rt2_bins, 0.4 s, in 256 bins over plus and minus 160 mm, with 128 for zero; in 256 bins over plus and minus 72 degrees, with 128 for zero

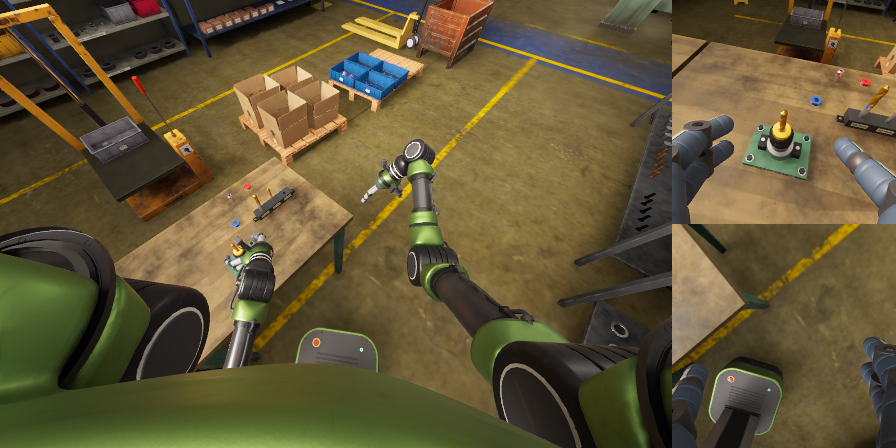R 663 -94 211, 12 5 -99, 38 -92 0, 126, tips 0 -75 146, 12 74 147, -12 74 147. L 360 357 241, 35 74 -57, 91 -42 0, 85, tips 0 52 145, 12 -50 147, -12 -50 147. Camera 100 10 919, 50 7 -86, 14 -99 0

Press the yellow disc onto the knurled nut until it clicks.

1 128 128 128 128 128 128 0 128 128 128 128 128 128 128 128 128 128 128 128 128 128 128 83 128 128 128 128 128 128 128 128 128
